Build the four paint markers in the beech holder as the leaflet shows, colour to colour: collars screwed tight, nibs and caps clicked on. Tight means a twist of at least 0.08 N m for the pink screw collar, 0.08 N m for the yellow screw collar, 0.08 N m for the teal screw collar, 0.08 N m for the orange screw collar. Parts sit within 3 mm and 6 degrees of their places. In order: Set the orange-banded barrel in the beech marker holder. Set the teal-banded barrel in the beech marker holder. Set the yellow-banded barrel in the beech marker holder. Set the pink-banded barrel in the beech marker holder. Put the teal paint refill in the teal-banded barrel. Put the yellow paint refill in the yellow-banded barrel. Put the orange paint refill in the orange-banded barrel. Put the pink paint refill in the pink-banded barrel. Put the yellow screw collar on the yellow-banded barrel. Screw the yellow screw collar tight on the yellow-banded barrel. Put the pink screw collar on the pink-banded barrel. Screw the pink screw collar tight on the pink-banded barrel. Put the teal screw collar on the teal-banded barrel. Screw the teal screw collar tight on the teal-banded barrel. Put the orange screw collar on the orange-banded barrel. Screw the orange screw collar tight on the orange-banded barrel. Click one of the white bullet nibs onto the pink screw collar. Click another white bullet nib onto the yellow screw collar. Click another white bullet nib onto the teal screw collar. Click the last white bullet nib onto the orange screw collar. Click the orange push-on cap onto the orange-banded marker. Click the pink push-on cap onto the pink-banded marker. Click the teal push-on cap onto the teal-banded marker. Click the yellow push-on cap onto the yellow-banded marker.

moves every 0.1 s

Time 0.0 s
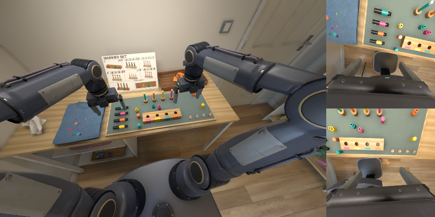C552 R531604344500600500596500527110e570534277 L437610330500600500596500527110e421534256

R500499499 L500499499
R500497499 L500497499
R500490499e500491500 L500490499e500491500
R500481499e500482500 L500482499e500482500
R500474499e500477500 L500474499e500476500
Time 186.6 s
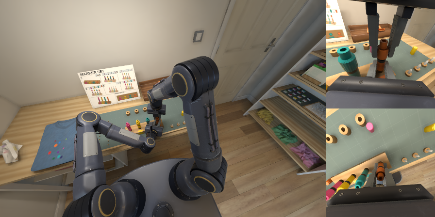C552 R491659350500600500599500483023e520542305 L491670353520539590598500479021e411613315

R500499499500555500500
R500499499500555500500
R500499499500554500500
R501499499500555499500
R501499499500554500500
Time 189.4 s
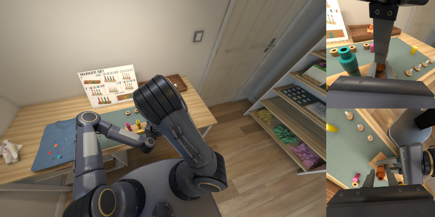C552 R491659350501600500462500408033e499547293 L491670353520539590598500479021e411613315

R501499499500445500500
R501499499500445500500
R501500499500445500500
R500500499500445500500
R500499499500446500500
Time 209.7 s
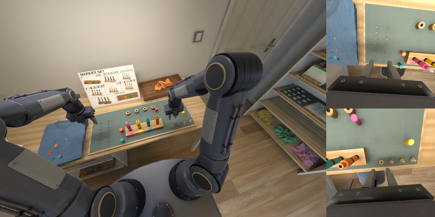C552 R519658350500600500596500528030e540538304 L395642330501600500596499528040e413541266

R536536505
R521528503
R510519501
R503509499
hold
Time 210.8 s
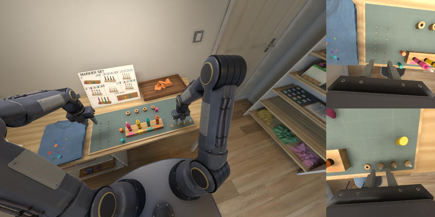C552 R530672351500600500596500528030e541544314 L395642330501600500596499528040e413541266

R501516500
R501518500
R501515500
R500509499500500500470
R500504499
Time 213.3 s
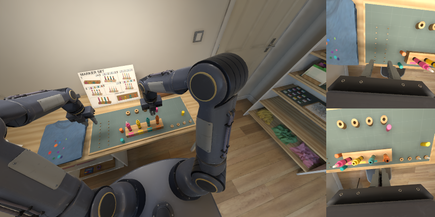C552 R485637345501600500596499528006e528536296 L395642330501600500596499528040e413541266

R439489490
R444500491
R455510492
R474515495
R489514497
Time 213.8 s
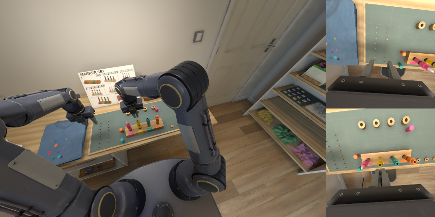C552 R459639341501600500596499528006e512541297 L395642330501600500596499528040e413541266

R498509499
hold
hold
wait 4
R502503500
R502508501
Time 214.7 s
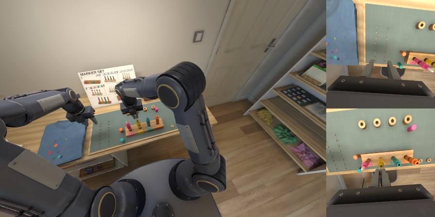C552 R459641341500600500596500528006e511542298 L395642330501600500596499528040e413541266

R502510500
R501508500
R501506499
R501506499
R501506499
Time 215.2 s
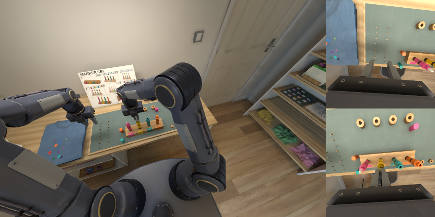C552 R459646341500600500596500528006e509543299 L395642330501600500596499528040e413541266

R501506500
hold
hold
hold
R501503499
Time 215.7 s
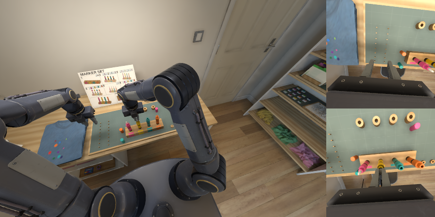C552 R459648341500600500596500528006e509544300 L395642330501600500596499528040e413541266

R501507499
R502508499
R501506499
R502506499
R502508499
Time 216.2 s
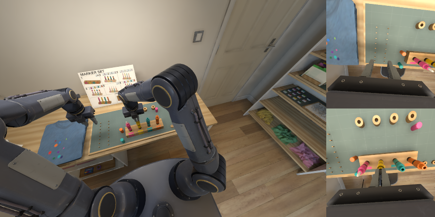C552 R459650342500600500596500528006e507545301 L395642330501600500596499528040e413541267

R502508499
hold
hold
R502503498
R502500498499500500524
R502499499
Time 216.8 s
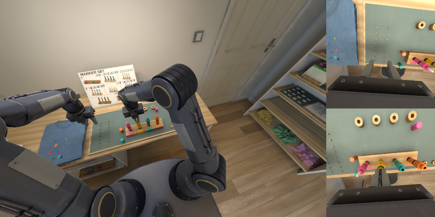C552 R459650341500600500596500528006e508545301 L395642330501600500596499528040e413541267

hold
hold
hold
hold
hold
hold
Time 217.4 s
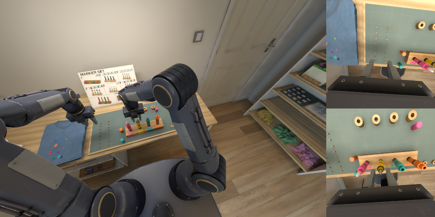C552 R459650341500600499596500528030e508545301 L395642330501600500596499528040e413541266

R501491499
R502483499
R507474500
R516472502
R530479505
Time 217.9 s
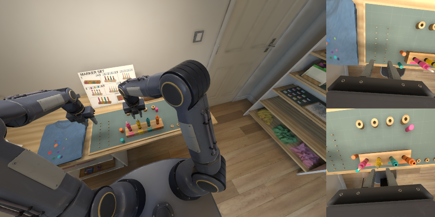C552 R463640342500600499596500528030e513541298 L395642330501600500596499528040e413541266

R545490507
R556501509e531489498
R561508510
R562513509
R562516509
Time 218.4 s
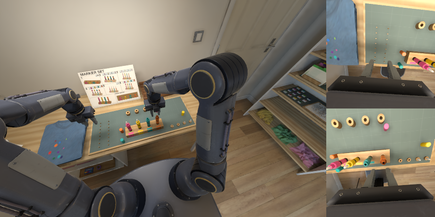C552 R489642346500600499596501528030e529536298 L395642330501600500596499528040e413541266

R562518509
R560520509501500499500
R560523509
R557525509
R557528509
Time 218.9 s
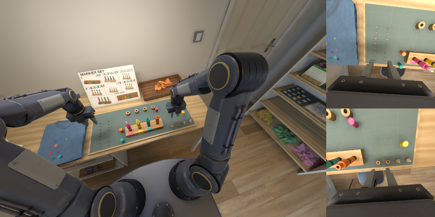C552 R523655352500600500596500528030e542537302 L395642330501600500596499528040e413541266

R553530508
R547531507
R536530505
R521524503
R510517501
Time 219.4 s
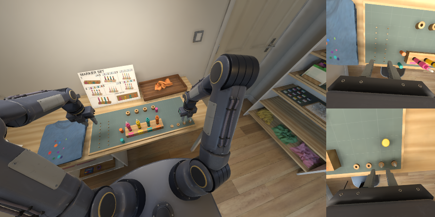C552 R541669355500600500596500528030e548544313 L395642330501600500596499528040e413541266

R503508500
hold
hold
hold
R501505499
R501511500
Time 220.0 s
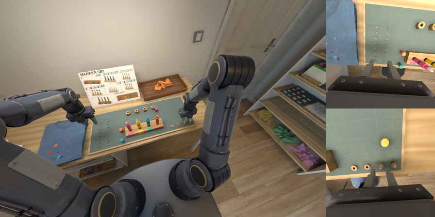C552 R542671355500600500596500528030e547545315 L395642330501600500596499528040e413541266

R501516500
R500517500
R500514499
R500510499500500501470
R500505499
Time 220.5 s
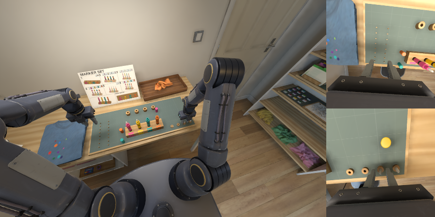C552 R542680355500600500596501528030e547550321 L395642330501600500596499528040e413541266

hold
hold
hold
hold
hold
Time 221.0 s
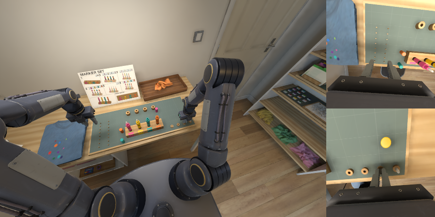C552 R542680355500600500596501528006e547550321 L395642330501600500596499528040e413541266

hold
hold
R500492499
R500483499
R497471499
R491463498
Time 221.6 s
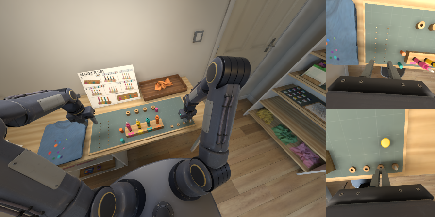C552 R541673355499600500596501528006e548546316 L395642330501600500596500528040e413541266

R477458496
R465457493
R455460492
R451464491
R448468491e482492483
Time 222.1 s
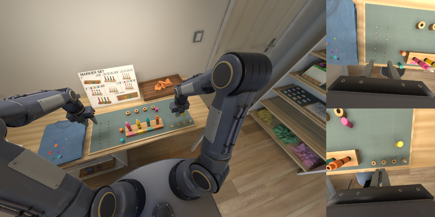C552 R523653352500600500596500528006e544537302 L395642330501600500596500528040e413541266

R446470491
R445474491
R443476490
R443480490
R443485490
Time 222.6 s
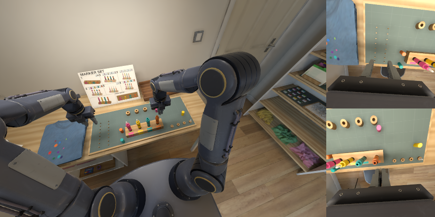C552 R494639348500600500596500528006e533535297 L395642330501600500596500528040e413541266

R450494491500500500500
R457501492
R474508496
R488510498
R498507499
